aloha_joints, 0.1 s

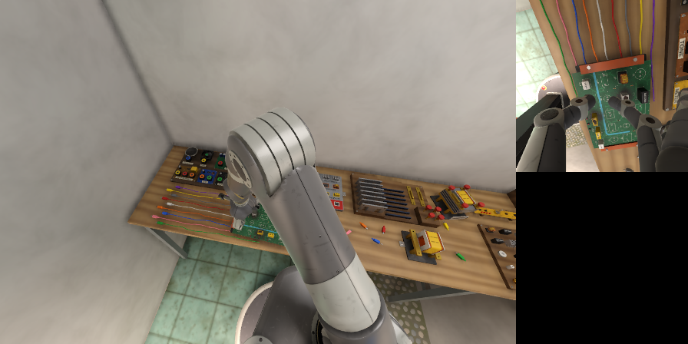R joints -65 42 -6 116 -1 24 50, 309 405 91, 4 0 -100, 100 0 4, 22, tips 0 -24 176, 30 125 157, 0 21 178, -30 125 157. Torso joints 869. Base. Head 26 53. Camera 6 189 930, 53 26 -80, 44 -90 0
[-1.130, 0.731, -0.104, 2.031, -0.017, 0.424, 0.866, 0.14, 0.000, -0.024, 0.176, 0.030, 0.125, 0.157, 0.000, 0.021, 0.178, -0.030, 0.125, 0.157, 0.869, 0.000, 0.000, 0.000, 0.457, 0.934]

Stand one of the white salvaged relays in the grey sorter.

[-1.156, 0.766, -0.061, 2.039, -0.055, 0.362, 0.809, 0.14, 0.000, -0.023, 0.176, 0.030, 0.124, 0.157, 0.000, 0.021, 0.178, -0.030, 0.124, 0.157, 0.869, 0.000, 0.000, 0.000, 0.454, 0.934]
